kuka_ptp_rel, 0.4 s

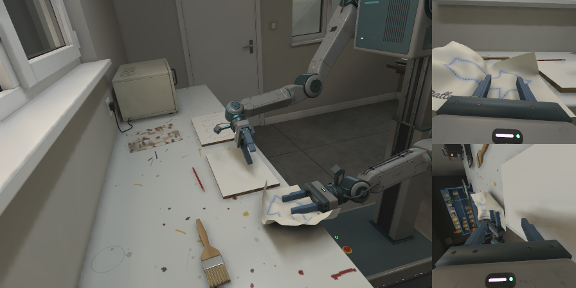R joints 39 -13 49 50 -82 3, 692 89 79, 0 87 -50, 0 -50 -87, 76. L joints 0 9 78 -11 11 16, 650 311 15, 100 -4 -2, -4 -100 -8, 55. Torso joints 915. Camera 949 892 565, -15 -88 -45, -97 22 -11

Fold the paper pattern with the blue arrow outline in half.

R: PTP_REL {A1 0.09, A2 0.01, A3 -0.19, A4 0.03, A5 0.06, A6 -0.06}
L: PTP_REL {A1 -0.03, A2 -0.42, A3 0.58, A4 -0.20, A5 -0.58, A6 -6.93}
L: GRIP(45.4)
